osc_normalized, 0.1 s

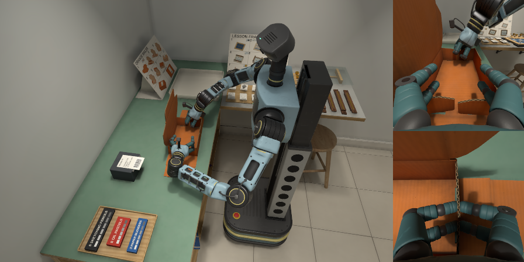R 475 -118 22, 50 2 -87, 3 -100 0, 0, tips 19 -6 106, 19 6 105, -19 6 106, -19 -6 106. L 455 85 85, 3 -98 -21, -100 -3 0, 76, tips 19 46 131, 19 -46 131, -19 -46 131, -19 46 131. Base. Camera 212 992 1027, 14 -72 -68, -99 -16 -3

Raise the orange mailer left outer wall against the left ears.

[0.000, 0.000, 0.000, 0.000, 0.000, 0.000, 1.00, 0.000, 0.000, 0.000, 0.000, 0.000, 0.000, 0.000, 0.000, 0.000, 0.000, 0.000, 0.000, 0.001, 0.007, 0.043, 0.000, 0.000, 0.000, -0.32, 0.000, -0.011, -0.009, 0.000, 0.014, -0.015, 0.000, 0.021, -0.016, 0.000, -0.021, -0.015, 0.000, 0.000, 0.000]
